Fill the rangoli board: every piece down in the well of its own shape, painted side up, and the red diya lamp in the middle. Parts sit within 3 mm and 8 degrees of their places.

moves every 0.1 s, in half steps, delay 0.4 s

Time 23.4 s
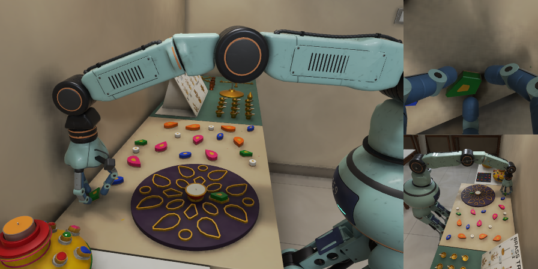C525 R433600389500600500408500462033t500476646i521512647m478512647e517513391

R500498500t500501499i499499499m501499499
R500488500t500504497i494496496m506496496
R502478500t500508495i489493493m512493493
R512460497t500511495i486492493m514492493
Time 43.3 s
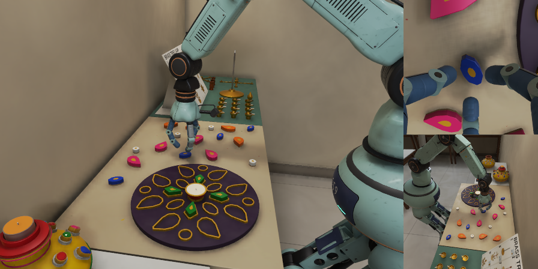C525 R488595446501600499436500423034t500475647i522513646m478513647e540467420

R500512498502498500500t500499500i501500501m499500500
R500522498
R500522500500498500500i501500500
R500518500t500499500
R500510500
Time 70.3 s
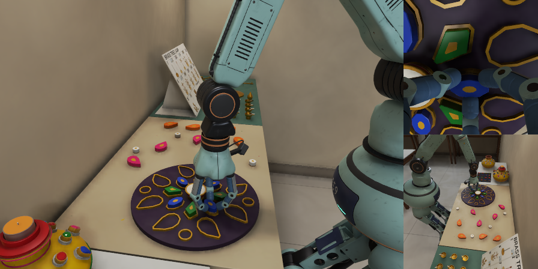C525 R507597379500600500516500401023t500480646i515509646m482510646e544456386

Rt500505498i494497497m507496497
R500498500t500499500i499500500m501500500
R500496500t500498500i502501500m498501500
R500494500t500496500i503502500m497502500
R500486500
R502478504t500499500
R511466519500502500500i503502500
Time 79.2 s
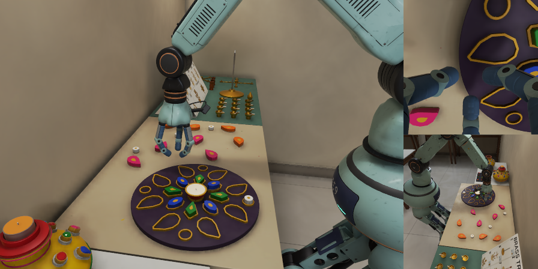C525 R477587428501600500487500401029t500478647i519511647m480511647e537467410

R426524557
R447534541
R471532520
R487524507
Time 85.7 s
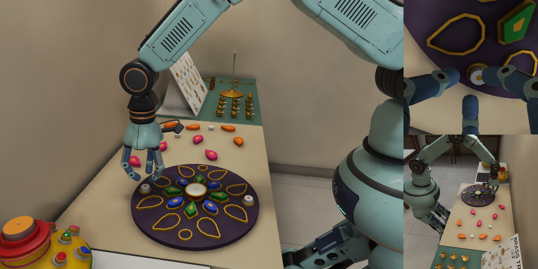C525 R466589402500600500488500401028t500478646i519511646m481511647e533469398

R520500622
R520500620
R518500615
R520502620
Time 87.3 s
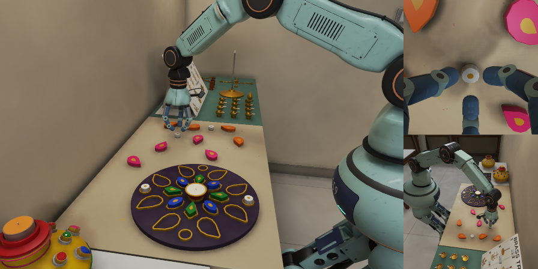C525 R480595483500600500487500401029t500478646i520511647m480511647e538485438

R496512498
R496516500
R498518500
R500516500
R500512500
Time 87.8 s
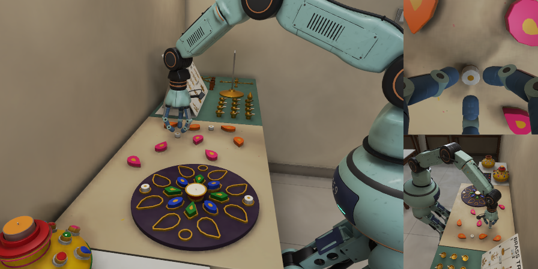C525 R480596483500600500487500401029t500478646i520511647m480511647e538486438

hold
hold
hold
R500500500t500504500i496498500m504498500
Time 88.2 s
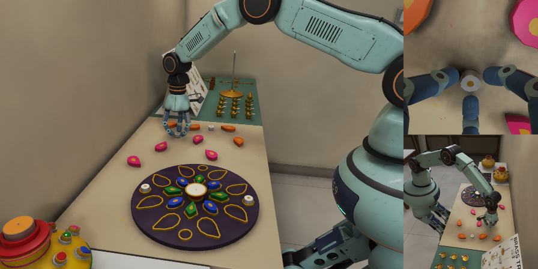C525 R479600483500600500487500401029t500478646i520511647m480511647e537489439

R500502500
Rt500504500i496497500m505497500
R500502500t500504500i496497500m505497500
Rt500504500i496497500m505497500
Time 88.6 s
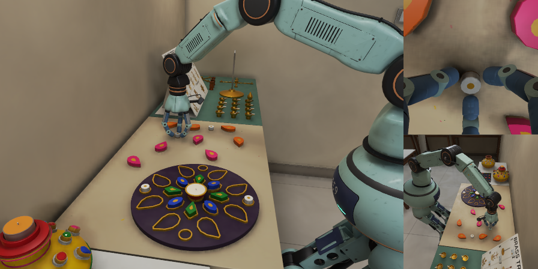C525 R479600483500600500487500401029t500478646i520511647m481511647e537489439

R500498500t500501500i499500499m501499499
R500490500t500504498i494497496m506496496
R500480498t500508496i489494494m511493493
R501462490t500511495i486492493m514492492
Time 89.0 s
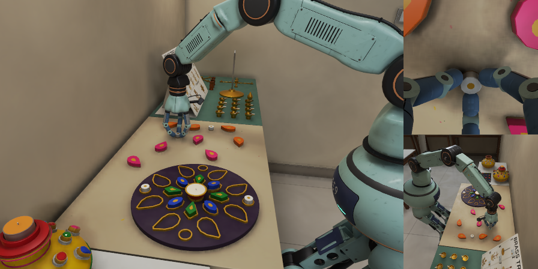C525 R479600483500600500487500401019t500483647i515509647m485509647e537489439

R504448474t500510495
R506448442
R510460412i488493493
R513478395m514493493
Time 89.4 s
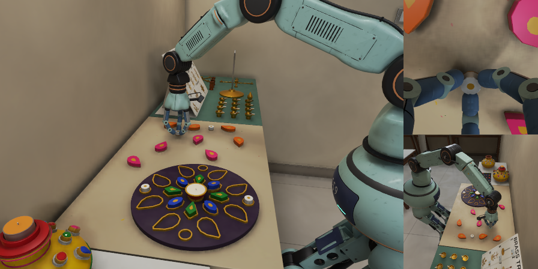C525 R479597482500600500487500401017t500483646i514508646m486508646e537488438

R512490385
R512498383
R514500381
R514500379
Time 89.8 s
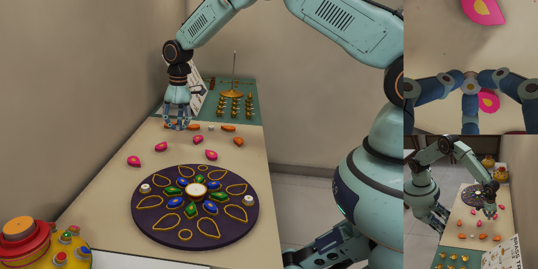C525 R481587468500600501487500401016t500484646i514508646m486507646e539475431

R514500383
R514500383
R514500383
R512500381
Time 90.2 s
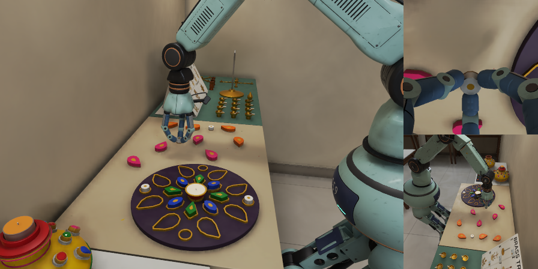C525 R484587441500600501487501401016t500484646i514508646m486508646e541464417

R512500383
R514500383
R514500383
R514500381
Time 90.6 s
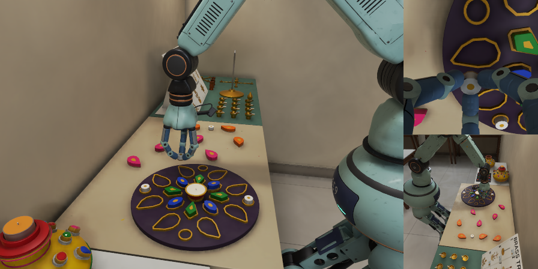C525 R487587415500600501487501401016t500484646i514508646m486508646e542459405

R512500383i489492494m514494493
R514504387
R513510395
R510518412
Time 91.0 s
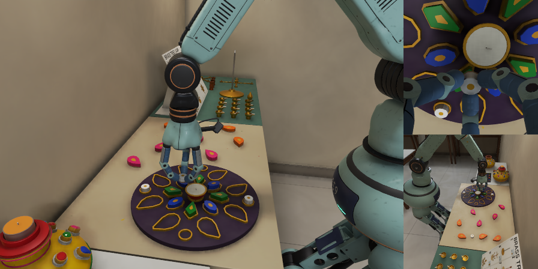C525 R490587386500600501487501401016t500484646i514508646m486508646e544456389

R506526438
R502526466
R501522484
hold
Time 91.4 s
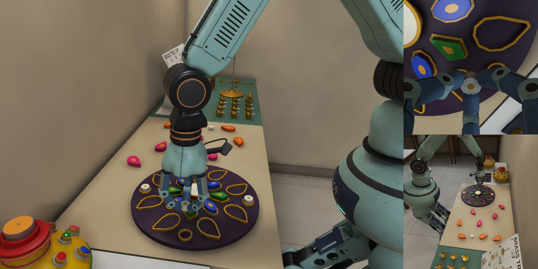C525 R493589363500600501487501401016t500484646i514508646m487508646e543457379

hold
hold
R500502500
hold
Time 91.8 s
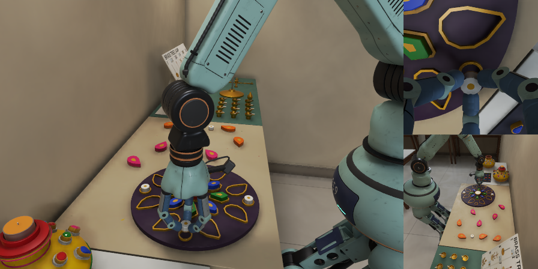C525 R493593358500600500487500401016t500484646i514508646m487508646e541460376

R500506500
R500512502
R500514502
R500512500
R500510500
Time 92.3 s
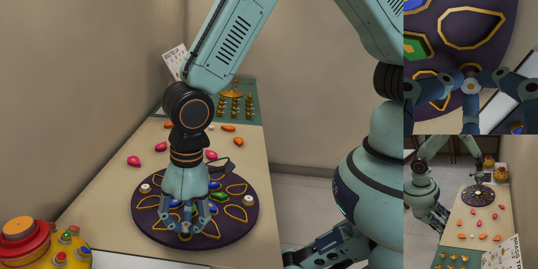C525 R493593358500600500488500401016t500484646i514508646m487508646e541461376

R500508500
R500506500
hold
Ri488493493m513493493
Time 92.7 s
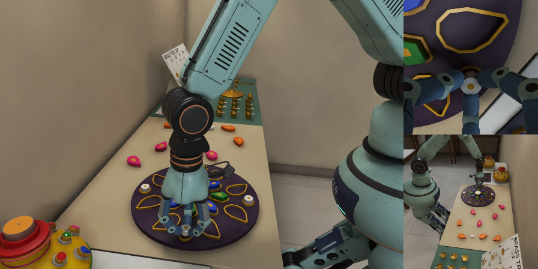C525 R493596358500600500488500401016t500484646i514508646m487508646e540462375

hold
Rt500507496i491494495m510494495
R500498500t500503499i497498499m503498499
Rt500499500i501500500m499501500
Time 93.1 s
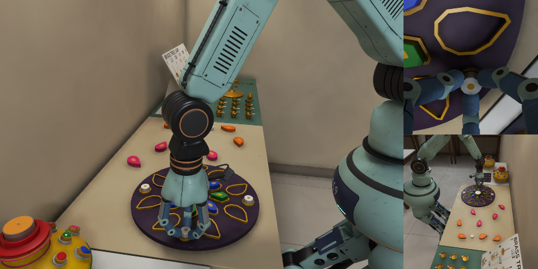C525 R493597358500600500488500401016t500484646i514508646m487508646e539463375

R500496500t500497500i503502500m498502500
R500494500t500496500i504502500m497502500
R500488500
R502480504m497502500
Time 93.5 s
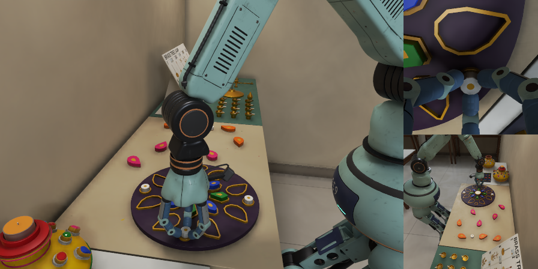C525 R493597358500600500488500401018t500483646i515508646m486508647e539463375

R503466520t500499500i501501500
R505458540t500499500i501501500m498501500
R507466573
R511480599t500499500
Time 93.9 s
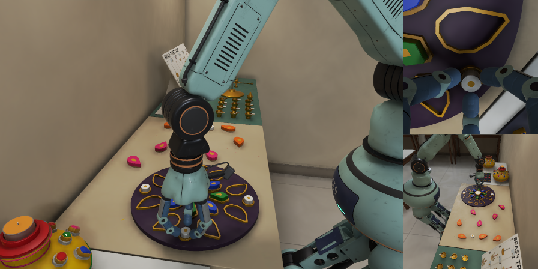C525 R493595358500600500488500401025t500479646i518510646m483510647e541461376

R514490613
R514496621
R514500619
R516500621
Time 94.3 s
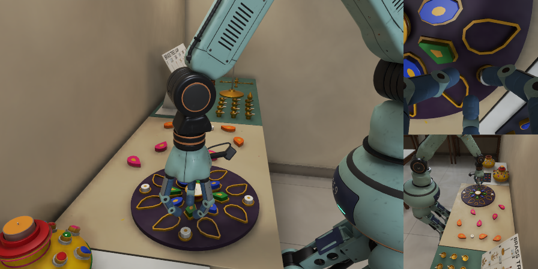C525 R494588370499600500488500401028t500478646i519511646m481511647e545454384

R516500623
R514500621
R514502621
R516502621
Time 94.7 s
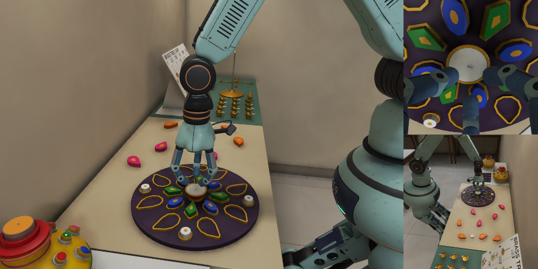C525 R498587396500600499488499401029t500478646i520511646m481511647e548452397

R516500621
R514500621
R514500623
R516500623
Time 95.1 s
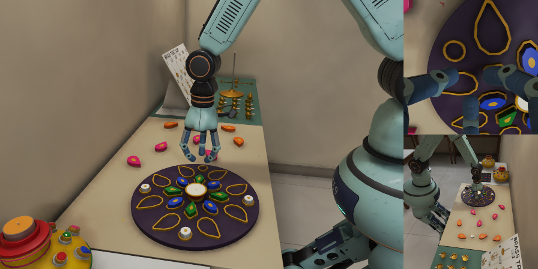C525 R501587423500600499487499401029t500478646i520511646m481511647e549453409

R516500621
R514500619
R514500619
R514500619
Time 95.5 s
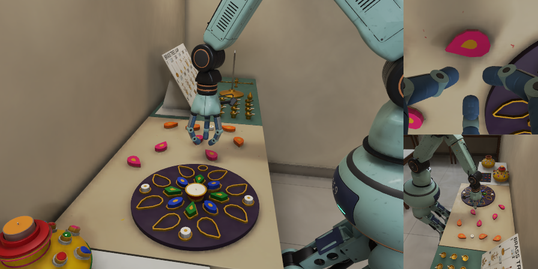C525 R504587447500600499488499401029t500478646i520511646m481511647e550456419

R514506615
R515514609
R510524587
R506532559
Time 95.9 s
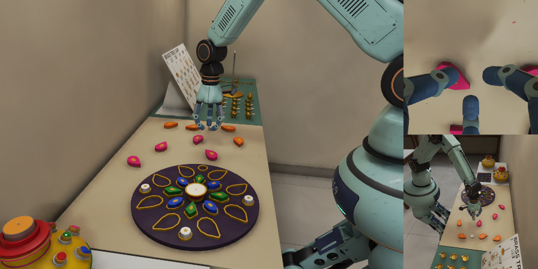C525 R508587477500600499487499401029t500478646i520511646m481511647e552464436

R504532532
R501524512
R500514502
R500504500
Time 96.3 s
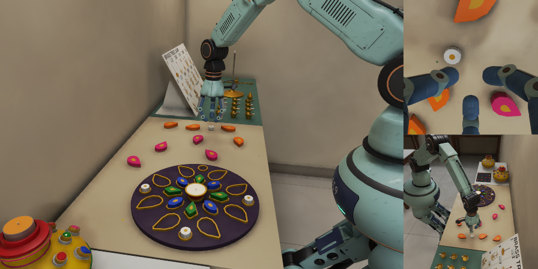C525 R511591498500600499487499401029t500478646i520511646m481511647e552474447

hold
hold
R502510500
R502522502
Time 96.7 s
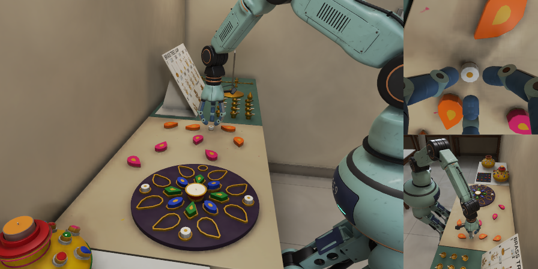C525 R511595501500600500487500401029t500478646i520511646m481511647e551477448

R502524502
R500518500
R500510500
hold
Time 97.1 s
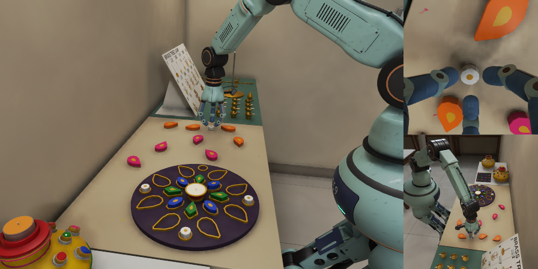C525 R512597501500600500487500401029t500478646i520511646m481511647e551478449

hold
hold
Rt500504500i496498500m504497500
R500502500
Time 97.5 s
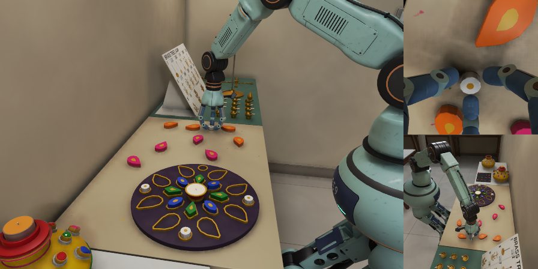C525 R512600502500600500487500401029t500478646i520511646m481511647e551480450

Rt500504500i496498500m504497500
R500502500t500504500i496498500m505498500
R500500500t500504500i496498500m505498500
R500498500t500499500i499500500m501500500
R500488500t500503498i494497497m506496496
R500476496t500508496i489494494m511493493
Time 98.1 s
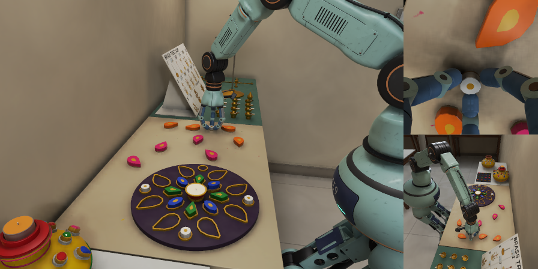C525 R512600502500600500487500401021t500481646i516509647m484509647e551480450

R499458486t500511495i486492492m514492492
R496448468
R493450433i488493493
R489464401
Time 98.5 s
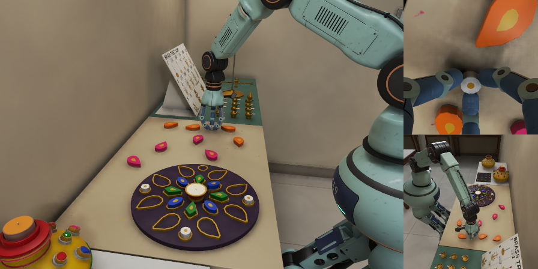C525 R512598502500600500487500401018t500482646i515509647m486508647e551478449

R486480383
R486492377
R486498375
R486500375
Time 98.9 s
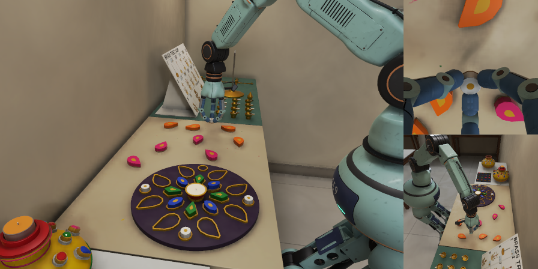C525 R511589494500600500487500401016t500483646i514508646m486507646e552469443

R486502375
R486502377
R486502377
R486506385
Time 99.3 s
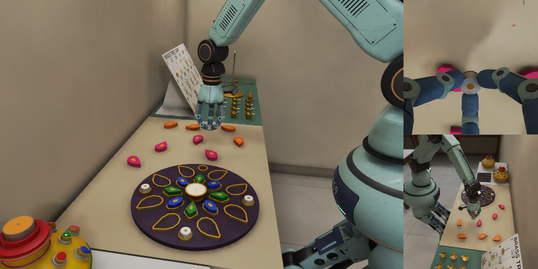C525 R507587464500600501487501401016t500483646i514508646m486507646e551458425

R488518405
R491526429
R497526458
R499522482
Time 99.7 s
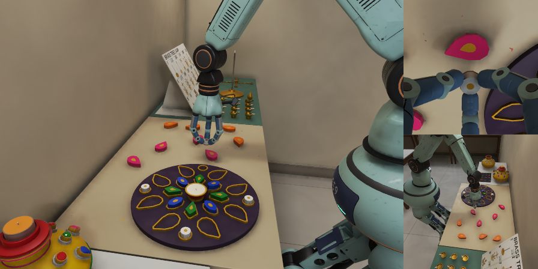C525 R505587440500600501487501401016t500483646i514508646m486507646e550454415

R498512496
R498504500
hold
Ri489492493
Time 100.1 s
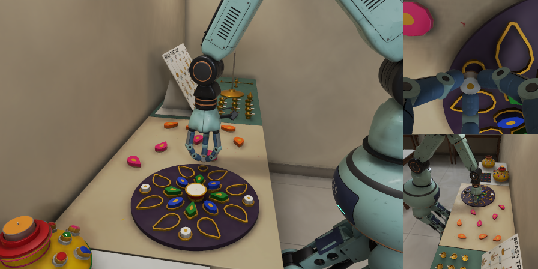C525 R503592423500600500488500401016t500483646i514508646m486507646e546456408

R500502500
R500506500
R500510500
R500512500
